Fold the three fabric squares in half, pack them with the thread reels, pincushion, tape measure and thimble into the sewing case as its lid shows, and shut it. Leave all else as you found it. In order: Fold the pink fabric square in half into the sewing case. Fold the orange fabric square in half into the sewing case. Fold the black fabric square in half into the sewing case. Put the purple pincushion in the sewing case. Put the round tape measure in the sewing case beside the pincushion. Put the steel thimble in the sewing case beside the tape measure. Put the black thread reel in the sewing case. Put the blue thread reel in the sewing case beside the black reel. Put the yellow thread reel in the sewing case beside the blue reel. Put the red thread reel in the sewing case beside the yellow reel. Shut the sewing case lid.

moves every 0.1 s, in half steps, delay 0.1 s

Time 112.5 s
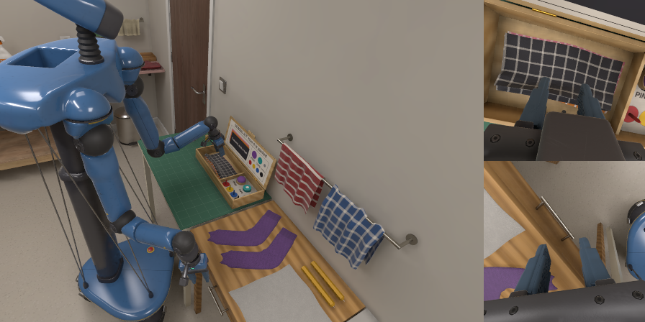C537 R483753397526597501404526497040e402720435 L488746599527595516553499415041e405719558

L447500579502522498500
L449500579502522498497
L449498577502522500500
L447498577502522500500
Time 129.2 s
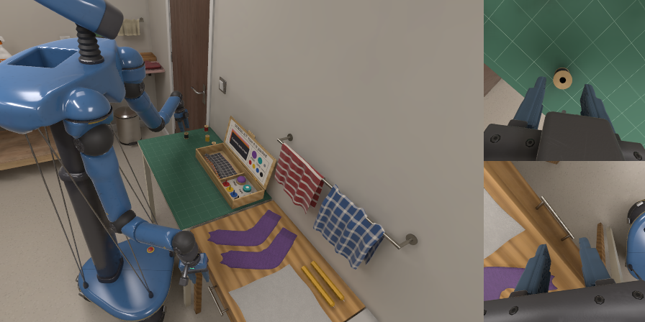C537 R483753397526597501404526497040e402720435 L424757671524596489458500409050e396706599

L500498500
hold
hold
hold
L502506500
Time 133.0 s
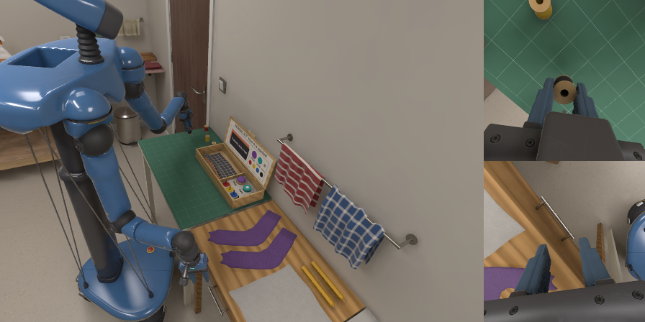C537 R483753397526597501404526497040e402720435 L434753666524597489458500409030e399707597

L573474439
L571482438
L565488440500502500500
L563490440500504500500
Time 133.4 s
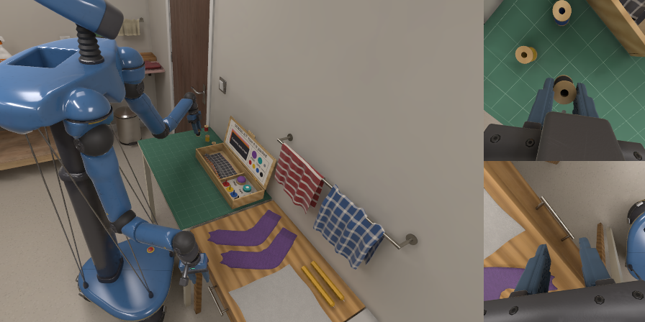C537 R483753397526597501404526497040e402720435 L450748653523597490458500409030e404710589

L563492438498504498500
L563494436498504498500
L558494433500504500500
L554496429500506500500
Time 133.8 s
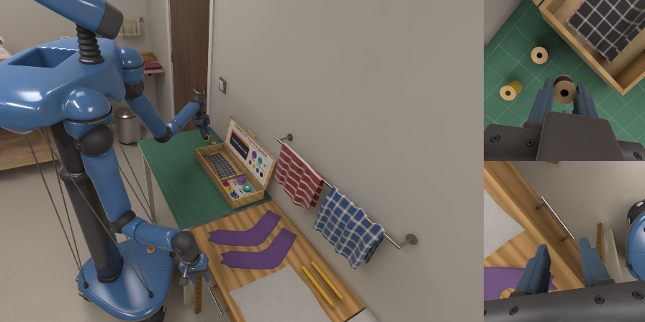C537 R483753397526597501404526497040e402720435 L464747639523597489455500411030e408712583

L550498427500506498500
L546498426498508498500
L541498422498510500500
L541498422500512500500
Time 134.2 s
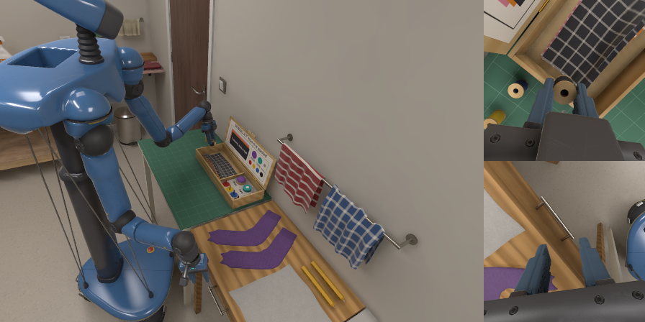C537 R483753397526597501404526497040e402720435 L475746622523597487450500413030e410714575

L541500422500512500500
L541500422500512500500
L539500420498512500500
L539500420498512498500
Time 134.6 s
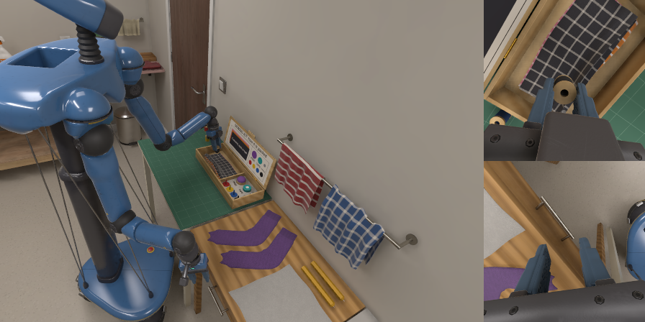C537 R483753397526597501404526497040e402720435 L485746605521597486442500418030e411716569

L539498420500512498500
L539498420500510500500
L537500420500510500500
L535500421498512500500
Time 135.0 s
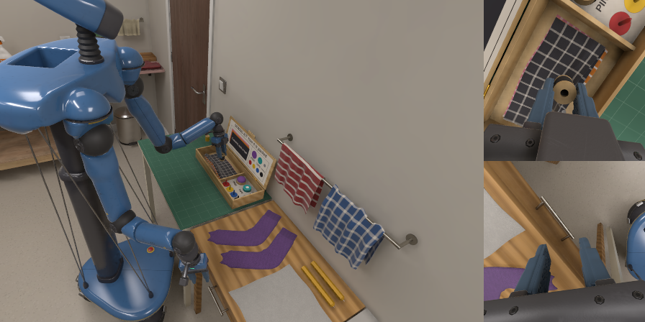C537 R483753397526597501404526497040e402720435 L493746587520597484436500423030e414716564

L533500419498514500500
L533498417500514498500
L529498417500514498500
L527500417500512500500
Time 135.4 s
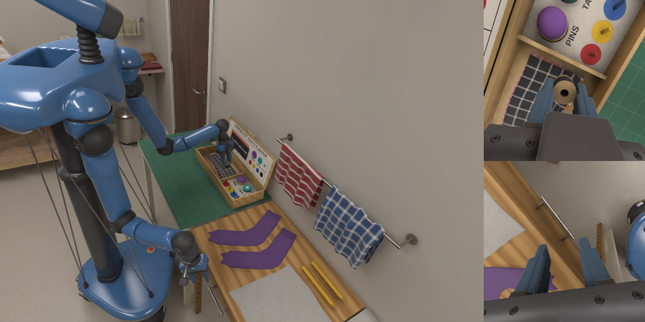C537 R483753397526597501404526497040e402720435 L501746568518597482428501430030e417715559

L527500415498512500500
L529500415498514500500
L529502417500514500500
L529502417500512500500
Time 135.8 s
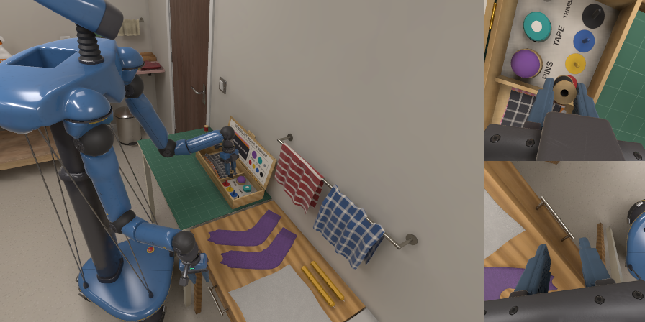C537 R483753397526597501404526497040e402720435 L507747549516597480421500438030e421714554

L529502417500510500500
L529504423500506498500
L528506431498504498500
L521506446498504500500
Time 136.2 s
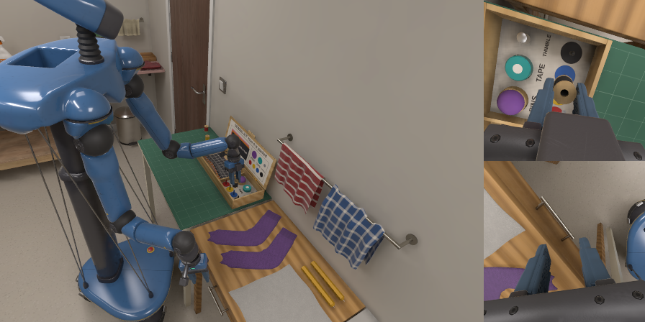C537 R483753397526597501404526497040e402720435 L514748532515597479418500443030e427712548

L515504461500504500500
L508502479
hold
hold
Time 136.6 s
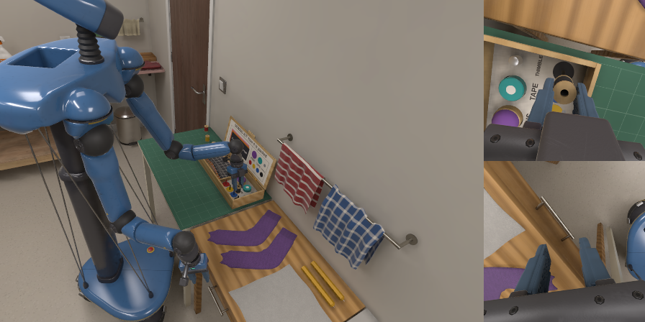C537 R483753397526597501404526497040e402720435 L517749525514597479416500445030e431710545

hold
hold
L502500498
L505504493
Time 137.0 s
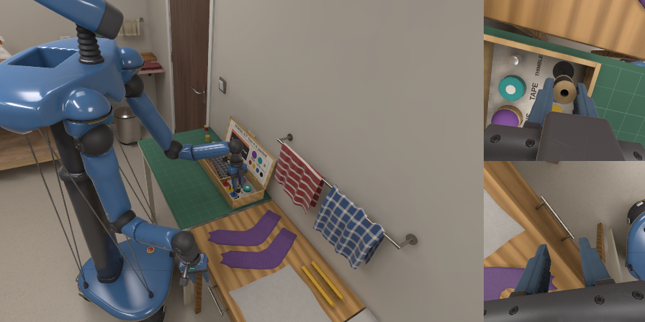C537 R483753397526597501404526497040e402720435 L517749525515597479416500445030e431710545

L507506491
L507508489
L505512492
L502512496
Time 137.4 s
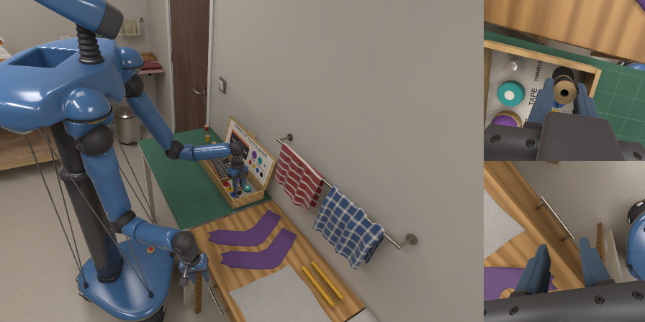C537 R483753397526597501404526497040e402720435 L518751523514597479416500445030e432709544

L500510500
L500508500
hold
L500500500
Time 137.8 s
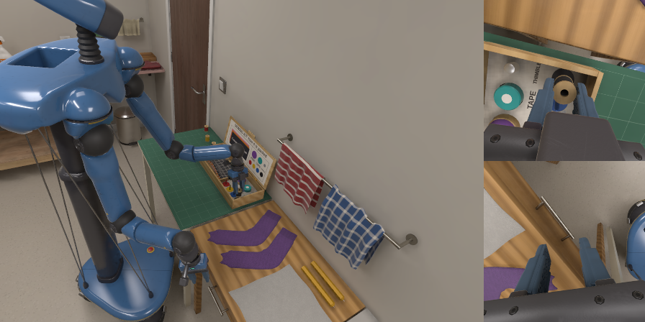C537 R483753397526597501404526497040e402720435 L518753522514597479416500445030e432709544

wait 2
L498500500
L498504500
L500506500
L500508500
L500508500
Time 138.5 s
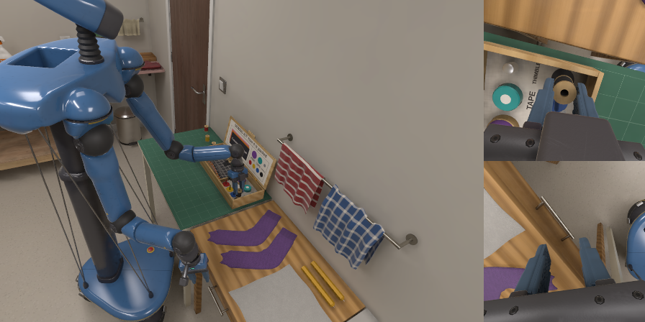C537 R483753397526597501404526497040e402720435 L518754522514597479416500445030e431709544

L500510502
L500508502
L500504500
hold
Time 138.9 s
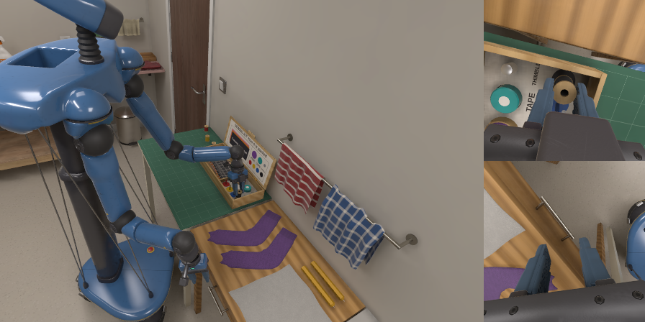C537 R483753397526597501404526497040e402720435 L518756523514597479416500445030e431709544

hold
L500502500
L498506500
L498508500
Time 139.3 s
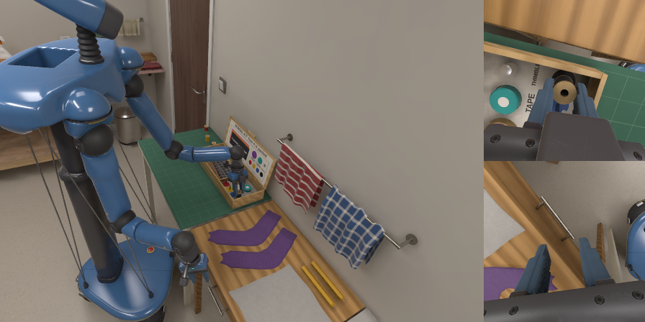C537 R483753397526597501404526497040e402720435 L518756522514597479416500445030e431709544

L500510500
L500512500
L500514500
L500514500
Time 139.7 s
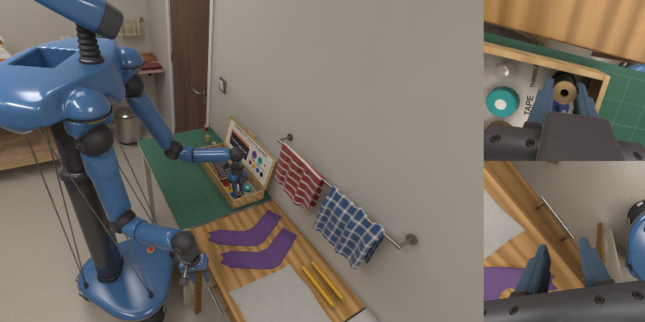C537 R483753397526597501404526497040e402720435 L518759522514597479416500445030e431709544

L500512500
L498508500
L498506500
L500504500
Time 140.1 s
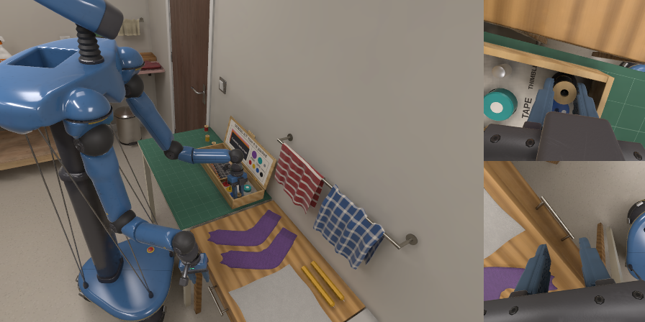C537 R483753397526597501404526497040e402720435 L518761522515597479416500445030e431710544

hold
hold
L500498500500500500510
L500498500500500500507
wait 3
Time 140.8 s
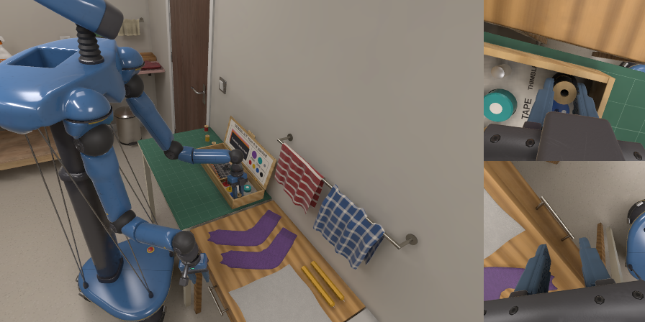C537 R483753397526597501404526497040e402720435 L518762522514597479416500445029e431710544

hold
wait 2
L498480500
L498460504
L495454512500498500500
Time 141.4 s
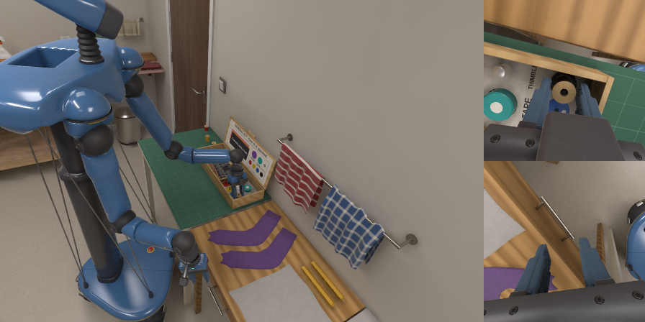C537 R483753397526597501404526497040e402720435 L518761522514597479416500445036e431710544

L488458523500496500500
L476468550500494500500
L469478579500492500500
L466486589500488500500
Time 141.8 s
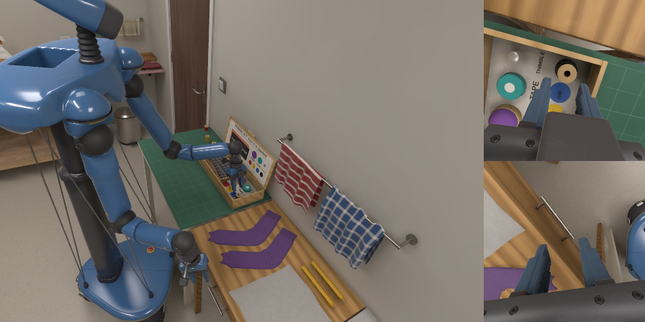C537 R483753397526597501404526497040e402720435 L516752526515597479418501443036e429711546

L466492587500486502503
L465498583500484502500
L467500581500484500504
L469498581500484500500
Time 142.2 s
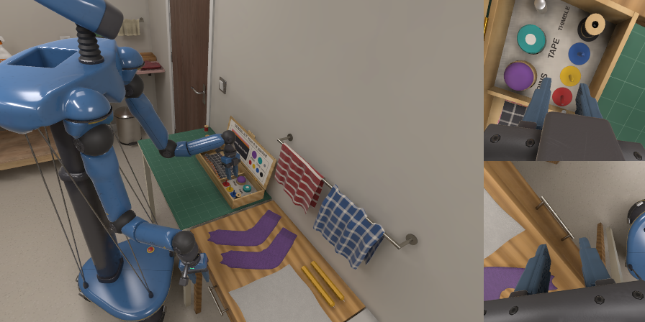C537 R483753397526597501404526497040e402720435 L509749546517597480423500436036e421714553

L469498581500482500505
L469498581500482500500
L467500581500482502500
L467500583502482502500
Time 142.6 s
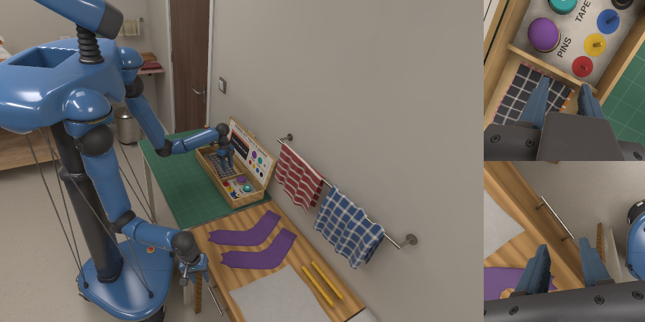C537 R483753397526597501404526497040e402720435 L501749566520596482434500425041e415716557

L469500583502482500500
L469500581500482500503
L469498583500482500500
L469498583502484500500
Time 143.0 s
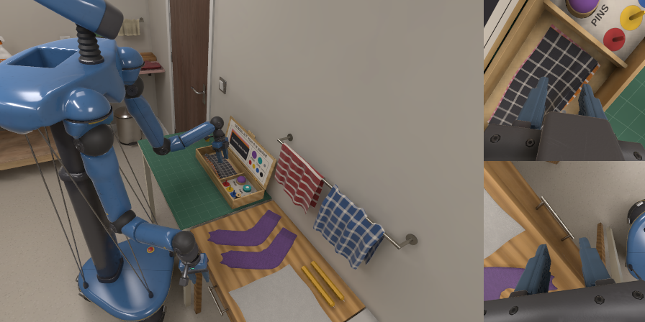C537 R483753397526597501404526497040e402720435 L495749582522596485444500417044e412717561

L469500583502482500500
L469500583500482500500
L471500583500484502500
L471500583500484502503
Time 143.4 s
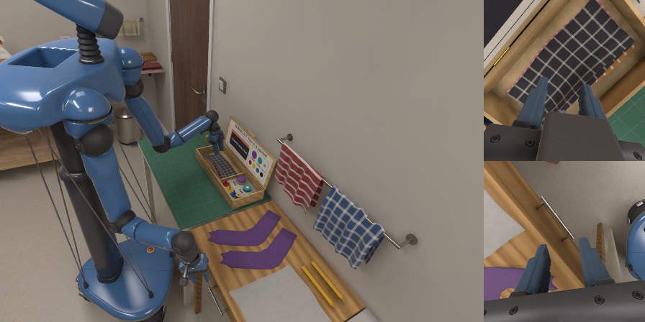C537 R483753397526597501404526497040e402720435 L487749603524596488457500410044e410716566

L471500583502484500500
L473502585502486500500
L474502587500488500500
L475504585500490500500
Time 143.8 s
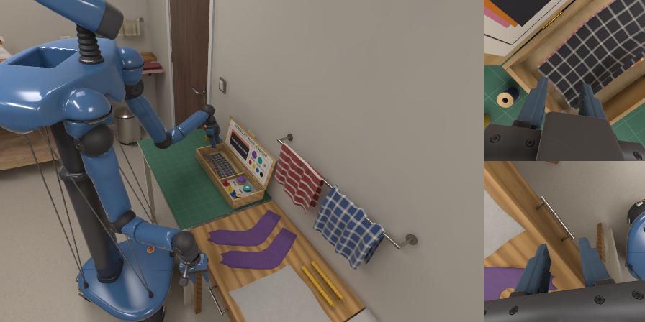C537 R483753397526597501404526497040e402720435 L480749622525596492468500405047e411715574

L477508580502490500500
L482516574
L486524564500496500500
L490526549
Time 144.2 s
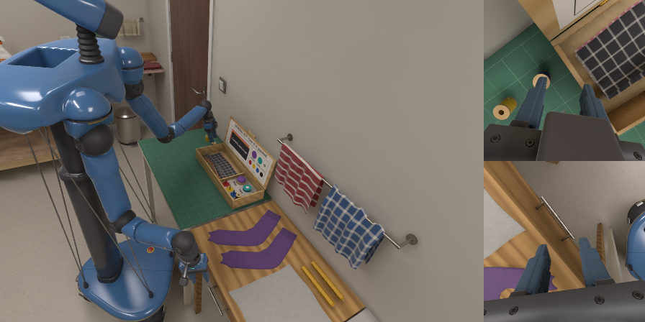C537 R483753397526597501404526497040e402720435 L476751638526596493474500403047e412711583

L495524535
L498516518
hold
hold
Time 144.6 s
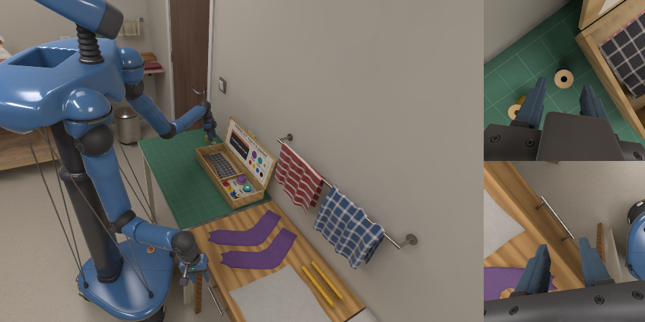C537 R483753397526597501404526497040e402720435 L474756648526596493475500403047e413708587

hold
hold
hold
L502504500
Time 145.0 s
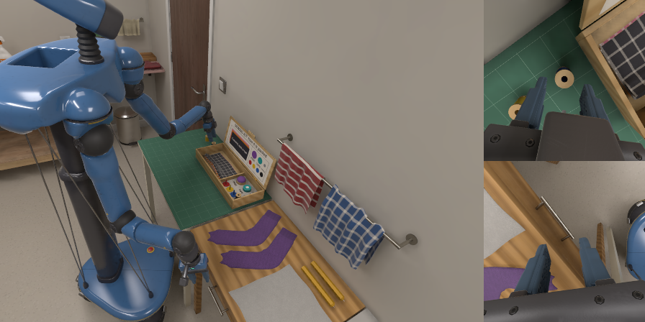C537 R483753397526597501404526497040e402720435 L474756648526596493475500403047e413709587

L502512500
L504520498
L506528497
L506530497
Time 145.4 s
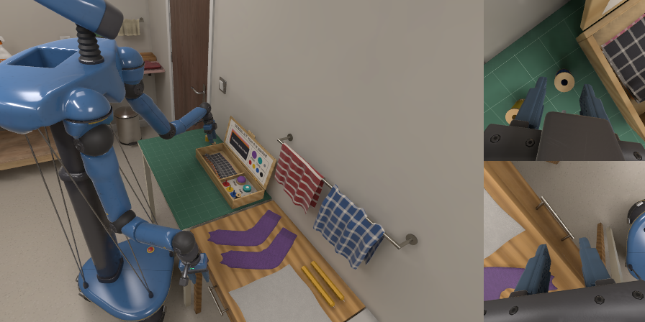C537 R483753397526597501404526497040e402720435 L475760648526596493475500403047e413709587

L504528500
L502524500
L502516500
hold
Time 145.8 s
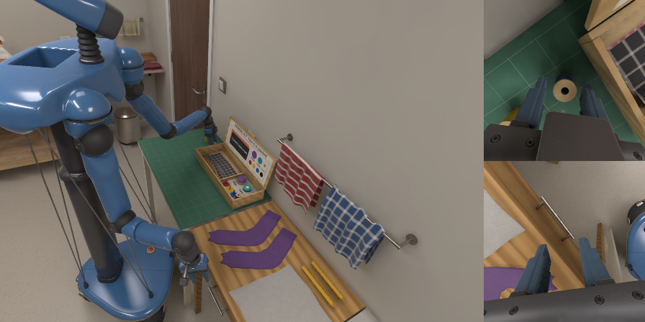C537 R483753397526597501404526497040e402720435 L476766648526596493475500403047e414708587

hold
hold
hold
L500500500500500500494
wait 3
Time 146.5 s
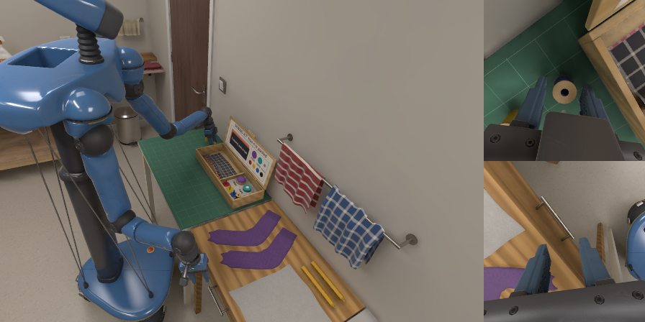C537 R483753397526597501404526497040e402720435 L476766648526596493475500403047e414708587

hold
L500500500500500500494
hold
L500498500500500500494
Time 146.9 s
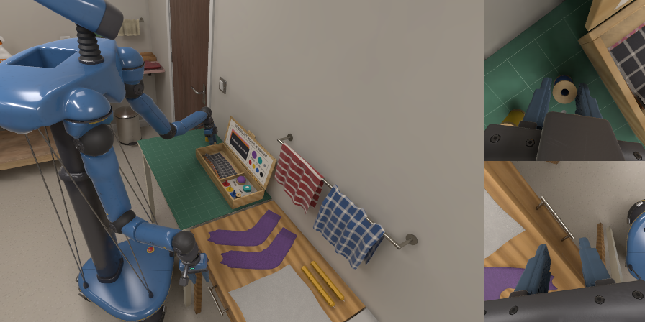C537 R483753397526597501404526497040e402720435 L476766648526596493475500403035e414708587

hold
L500500500500500500494
hold
L500500500500500500494
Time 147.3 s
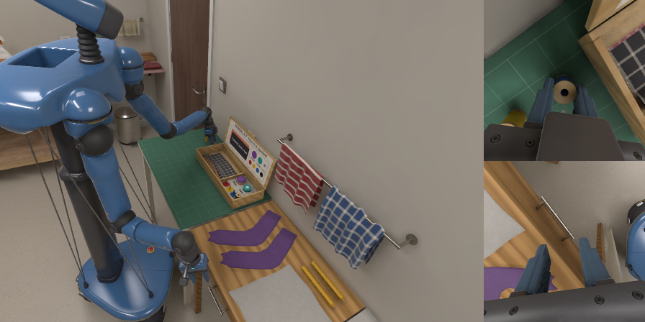C537 R483753397526597501404526497040e402720435 L476766648526596493475500403030e414708587

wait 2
L498480498
L498460498
L496444496
L495434490
